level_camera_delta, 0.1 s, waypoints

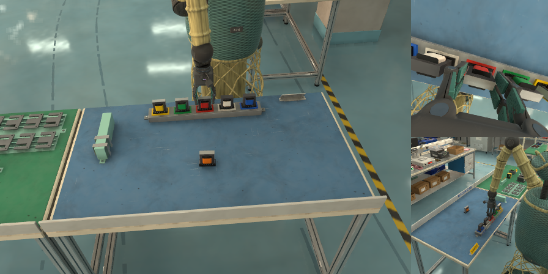R -40 935 1201, -1 100 -1, -100 -1 -6, 59. Base. Camera 1027, -3 70 71, 100 4 0

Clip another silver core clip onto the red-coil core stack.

R500501500500501499515 B500500500
